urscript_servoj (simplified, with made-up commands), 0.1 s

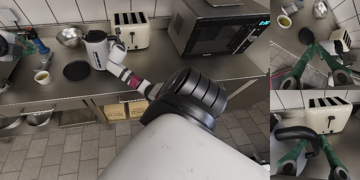R joints 18 24 94 -29 -69 74, 538 -487 184, 62 -69 -37, -78 -55 -30, 24. L joints 79 0 41 -145 71 -138, 649 -114 318, 49 -56 -67, 10 -72 68, 0. Torso joints 864. Camera 97 -59 600, 33 -44 -84, -80 -60 0
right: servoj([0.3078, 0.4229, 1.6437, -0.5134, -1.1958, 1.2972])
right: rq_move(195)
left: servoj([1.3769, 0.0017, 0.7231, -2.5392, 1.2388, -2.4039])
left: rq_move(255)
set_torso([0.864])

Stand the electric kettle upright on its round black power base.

right: servoj([0.4275, 0.2988, 1.5379, -0.6235, -1.1896, 1.3341])
right: rq_move(255)
left: servoj([1.3583, 0.0023, 0.7700, -2.5454, 1.2625, -2.3917])
left: rq_move(254)
